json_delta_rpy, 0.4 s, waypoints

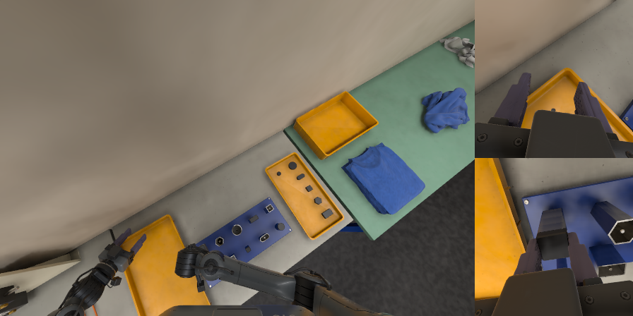R 120 151 117, -1 0 -100, 53 -85 0, 37. L 193 405 170, 75 -25 -62, -31 -95 0, 59. Base. Head 0 69. Camera 216 0 971, 36 0 -93, 0 -100 0

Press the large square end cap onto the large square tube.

{"right": {"position": {"x": 0.9, "y": -0.1, "z": -1.0}, "rotation": {"roll": 0.1, "pitch": -0.2, "yaw": 0.0}, "grip": 0.56}, "left": {"position": {"x": 0.4, "y": 0.2, "z": -0.1}, "rotation": {"roll": 0.0, "pitch": -0.1, "yaw": 0.0}}, "base": {"forward": -0.1, "left": 0.2, "turn_left": 0.0}}
